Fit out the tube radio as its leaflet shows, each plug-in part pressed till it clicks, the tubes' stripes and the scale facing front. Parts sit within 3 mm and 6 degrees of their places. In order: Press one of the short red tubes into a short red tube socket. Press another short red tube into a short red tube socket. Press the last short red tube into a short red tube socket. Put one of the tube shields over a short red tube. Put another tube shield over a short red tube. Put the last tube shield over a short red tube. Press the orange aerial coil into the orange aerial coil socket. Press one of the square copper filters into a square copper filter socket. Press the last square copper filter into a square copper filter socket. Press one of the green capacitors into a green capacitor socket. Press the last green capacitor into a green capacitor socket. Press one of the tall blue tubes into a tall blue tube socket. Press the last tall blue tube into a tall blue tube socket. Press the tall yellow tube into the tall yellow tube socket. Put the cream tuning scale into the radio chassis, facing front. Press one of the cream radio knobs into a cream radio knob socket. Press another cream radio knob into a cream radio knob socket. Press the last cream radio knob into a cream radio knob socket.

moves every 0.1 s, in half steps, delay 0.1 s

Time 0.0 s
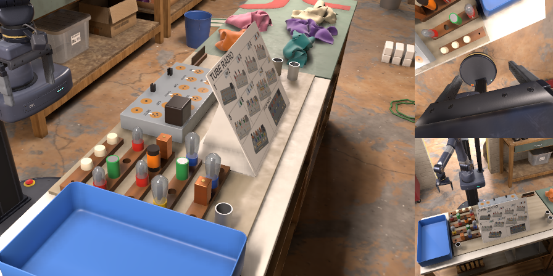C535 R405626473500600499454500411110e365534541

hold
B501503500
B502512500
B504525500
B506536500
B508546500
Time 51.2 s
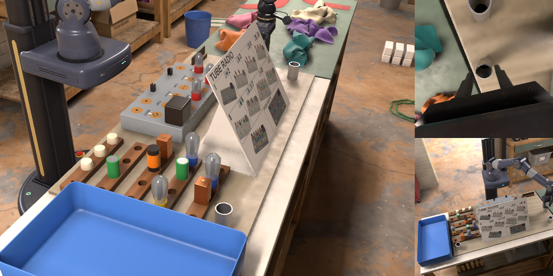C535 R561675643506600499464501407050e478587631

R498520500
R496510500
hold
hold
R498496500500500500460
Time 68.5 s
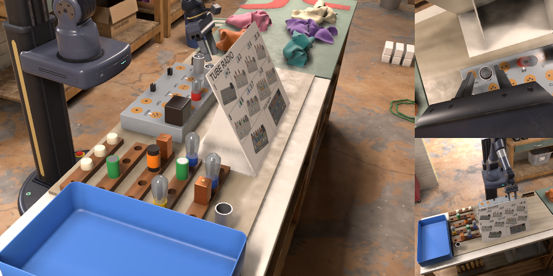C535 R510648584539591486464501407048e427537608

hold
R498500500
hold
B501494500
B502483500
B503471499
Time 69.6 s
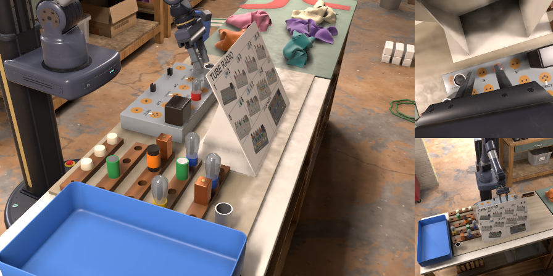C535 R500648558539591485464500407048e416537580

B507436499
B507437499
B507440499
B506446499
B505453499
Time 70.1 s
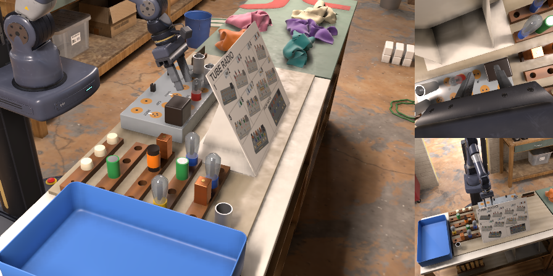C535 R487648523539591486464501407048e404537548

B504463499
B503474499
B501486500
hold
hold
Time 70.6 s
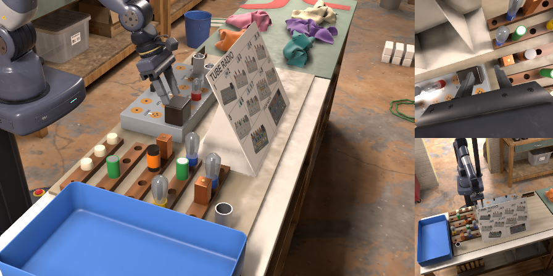C535 R482648511539591486464501407048e399537537

hold
hold
R499502470500500500503
R499504439
R502508416
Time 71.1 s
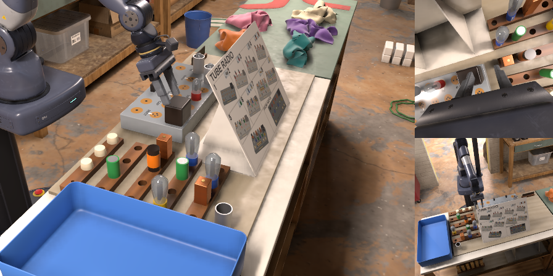C535 R483649505539591485464500407051e401538535

R507508404502500502500
R514510399
R518510397
R524510400
R529510401500500502500
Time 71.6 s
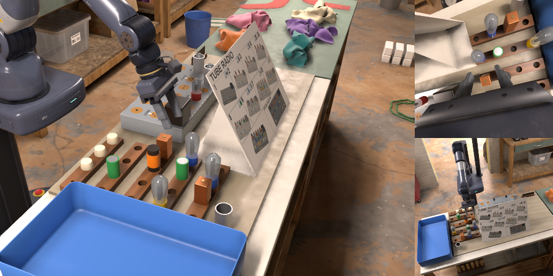C535 R486652481537592486464501407051e409544521

R535510403
R539508404500500502500
R545508408
R550510413
R556514416500500500500
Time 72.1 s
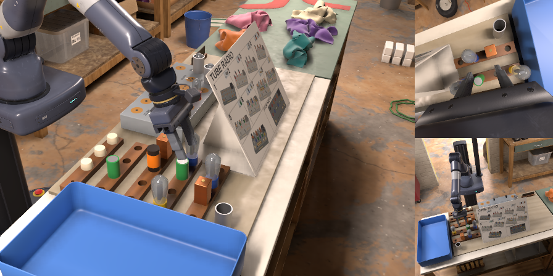C535 R498655455535593487464501407051e420559506

R560516418500500502500
R563522421
R565526427
R550532447
R532534467
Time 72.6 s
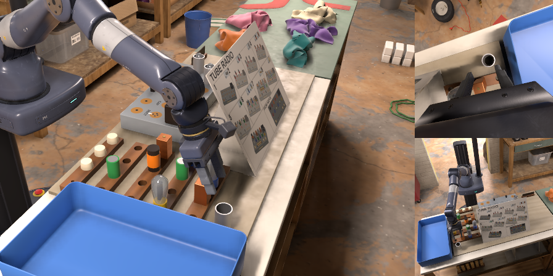C535 R515663433534593487464501407051e432585493

R516528484
R505520494
R500510500
R500504500500500500500
hold
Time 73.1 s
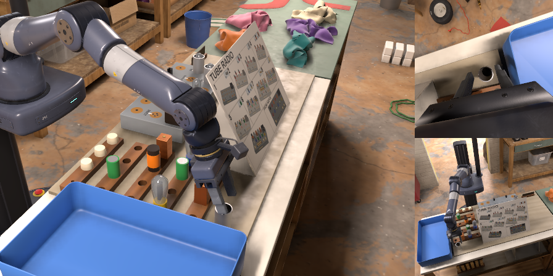C535 R518668431534593487464500407051e434592491

hold
R498498502
hold
hold
R496502502
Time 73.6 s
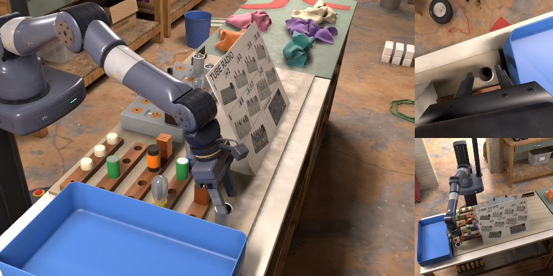C535 R518668431534593487464500407051e434592492

R494510501
R494524501
R496538502
R498534500
R498522500
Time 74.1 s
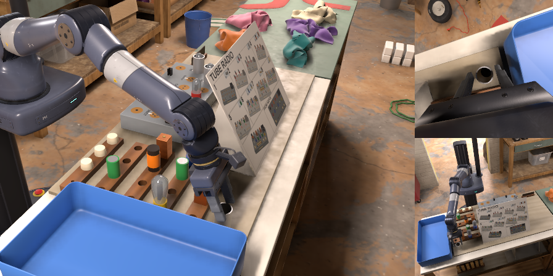C535 R517675431534593487464500407051e434595491

R498508500
hold
hold
R498498502500500500460
R498498502500500500460
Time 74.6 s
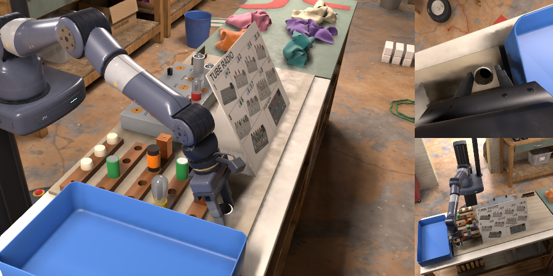C535 R517677431534593487464500407048e435595491

R498498500500500500460
R498498500500500500461
hold
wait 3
R498480502
R498460502
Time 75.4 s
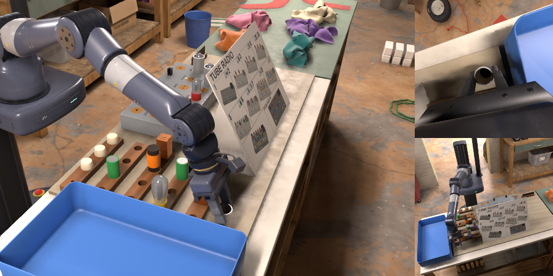C535 R517675431534593487464500407038e434594491

R495436506
R490422513
R481410522
R472410533
R460418548
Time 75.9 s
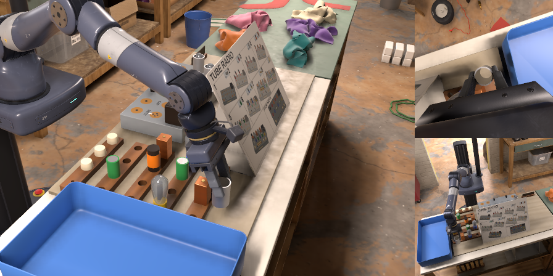C535 R513654436534593487464500407038e429578496

R455430561
R451444573
R448458581
R448474585
R450484589
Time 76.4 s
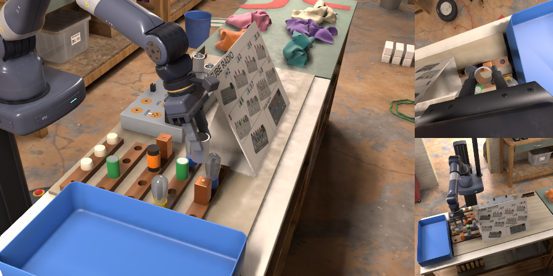C535 R499641458534593487464500407038e416554510

R455492593
R459496596
R465498597
R469500597
R475500598
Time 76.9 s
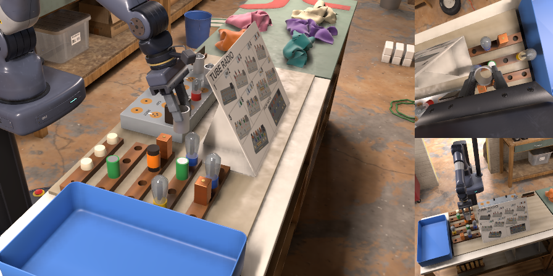C535 R490640482534593487464500407038e406542525

R481498598
R488498601
R493500600
R499500600
R505498601500500500500
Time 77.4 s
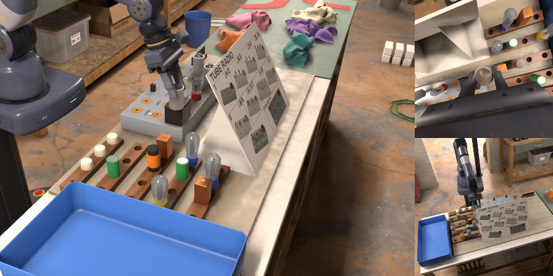C535 R487640510534593487464500407038e400537537

R511498600
R515500600
R519500599
R525498597
R530498594
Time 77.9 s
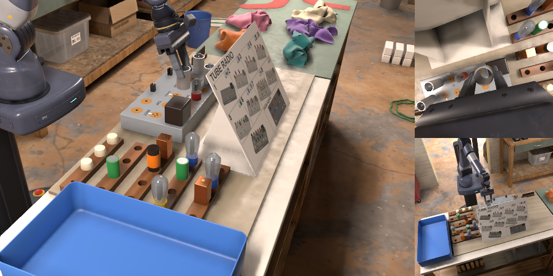C535 R492640537534593487464500407038e402537546

R532498592
R529498578
R524500557
R511508529
R503512508
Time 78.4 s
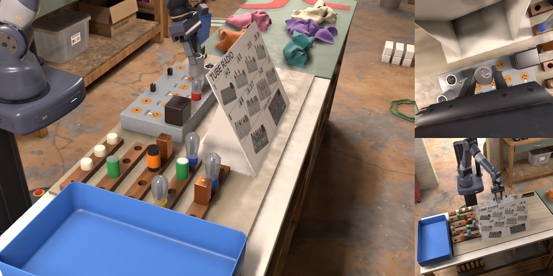C535 R499641556534593487464500407038e408540553

R498510500
R498504498
R498500498
hold
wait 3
R500506500
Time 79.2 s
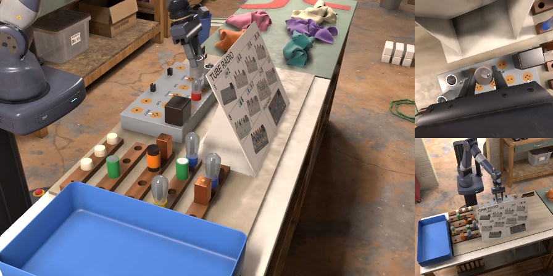C535 R499643556534593487464501407038e409541553

R502516502
R502534502
R498548500
R498548498
R498538498
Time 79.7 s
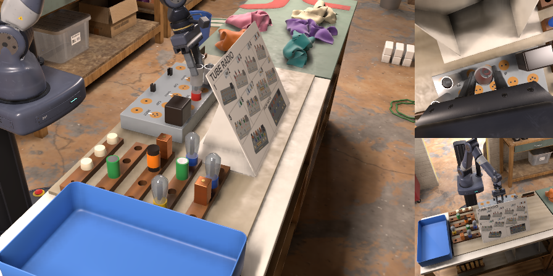C535 R500652556534593487464501407038e414544554

R498530498
R498524498
R498512500
R496504500
hold
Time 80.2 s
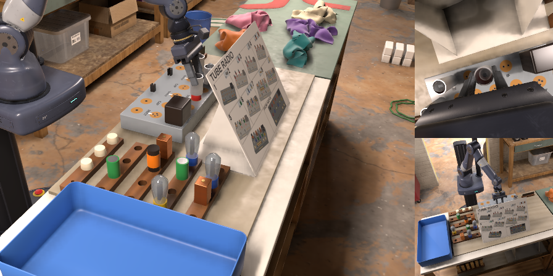C535 R500658556534593487464501407038e417546554

hold
R498510498498500500500
R498520498
R498522500
R498514500
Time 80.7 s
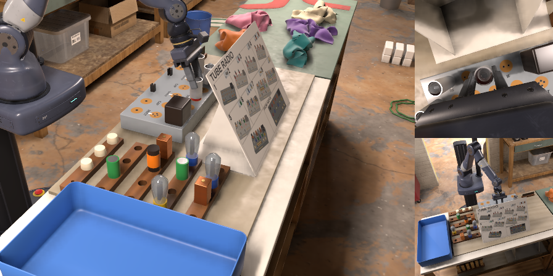C535 R500662556534593487464500407038e419547555

R498508500
hold
hold
R498500498500500500510
hold
